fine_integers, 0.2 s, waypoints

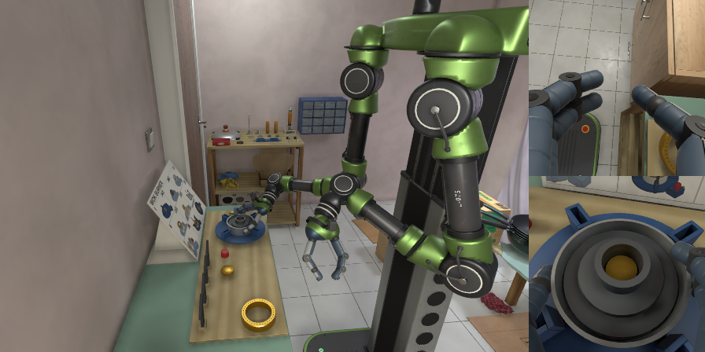R 500 -325 58, 82 15 -55, 24 -97 10, 109, tips 0 -63 146, 12 57 148, -12 68 147. L 292 219 231, 0 67 -74, 100 0 0, 26, tips 0 22 145, 12 -21 146, -12 -21 146. Base. Camera 519 831 784, -9 -91 -40, -99 10 0
50001,-32548,5787,-27046,-4074,-14810,10853,0,-6324,14589,1151,5658,14808,-1151,6822,14659,29216,21915,23068,-17980,-17932,-6917,2575,0,2229,14534,1151,-2056,14637,-1152,-2056,14637,0,0,0

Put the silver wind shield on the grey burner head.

49987,-32562,7331,-27041,-4077,-14811,11495,0,-6672,14591,1151,6121,14818,-1151,7165,14664,29233,21899,23080,-17957,-17939,-6970,2547,0,2273,14516,1152,-2053,14628,-1151,-2053,14628,-9,48,2
